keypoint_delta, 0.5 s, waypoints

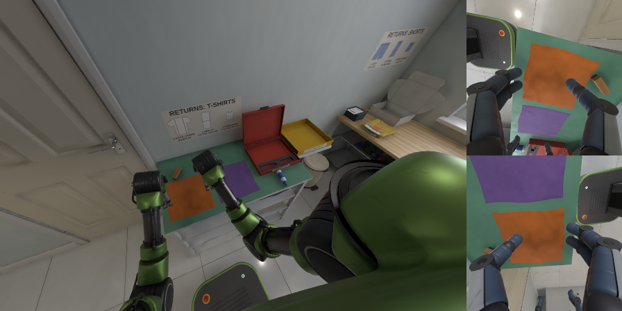R -128 663 420, 0 100 0, 37 0 -93, 69, tips 0 -44 145, 12 43 147, -12 43 147. L -311 664 333, 0 100 0, -50 0 87, 69, tips 0 44 146, 12 -43 147, -12 -43 147. Base. Camera 1615, 0 75 66, 100 0 0

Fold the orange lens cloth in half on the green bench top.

R501500500497500504501500496t500500500i500500500m500500500 L501500500497500504501500496t500500499i500500500m500500500 B522580438
